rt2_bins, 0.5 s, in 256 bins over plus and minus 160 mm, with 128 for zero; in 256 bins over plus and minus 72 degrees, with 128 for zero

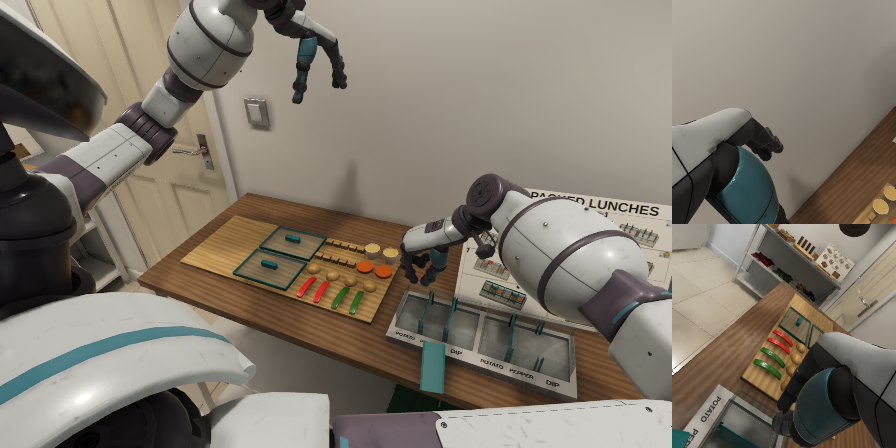R 652 -96 138, 6 4 -100, -28 96 2, 0, tips 21 49 153, 24 73 155, 8 55 93. L 720 240 488, 0 0 -100, -100 0 0, 119, tips 22 14 152, 30 -130 154, 6 -130 154. Base. Camera 88 -388 716, 59 57 -57, 66 -75 -6

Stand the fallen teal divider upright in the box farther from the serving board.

0 112 112 126 127 126 132 248 128 118 128 128 132 128 128 128 128 128 128 128 128 128 128 0 128 128 128 128 128 128 128 128 128 128 128 128
